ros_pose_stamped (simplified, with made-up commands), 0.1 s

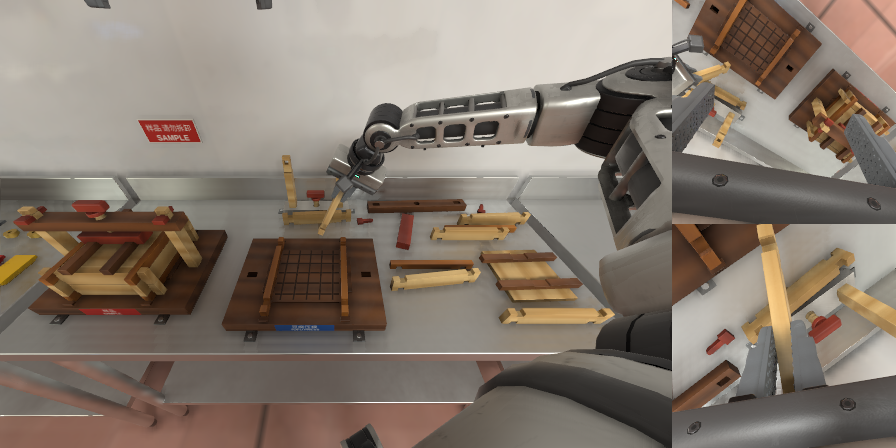R 535 -242 164, 45 16 -88, 53 74 41, 13. L 402 -38 504, 0 0 -100, 0 100 0, 110. Base. Head -25 42. Camera 116 -35 488, 67 -32 -67, -42 -91 0
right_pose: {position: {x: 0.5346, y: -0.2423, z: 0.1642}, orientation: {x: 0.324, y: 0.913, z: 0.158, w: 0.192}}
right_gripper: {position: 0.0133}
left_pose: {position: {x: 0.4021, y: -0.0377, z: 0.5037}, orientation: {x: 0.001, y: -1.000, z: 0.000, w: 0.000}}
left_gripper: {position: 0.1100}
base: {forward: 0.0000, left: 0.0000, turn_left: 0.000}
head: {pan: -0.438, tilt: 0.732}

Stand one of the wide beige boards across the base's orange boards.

right_pose: {position: {x: 0.5273, y: -0.2163, z: 0.1624}, orientation: {x: 0.446, y: 0.865, z: 0.205, w: 0.107}}
right_gripper: {position: 0.0000}
left_pose: {position: {x: 0.4019, y: -0.0378, z: 0.5037}, orientation: {x: 0.001, y: -1.000, z: 0.000, w: 0.000}}
base: {forward: 0.0000, left: -0.0001, turn_left: 0.000}
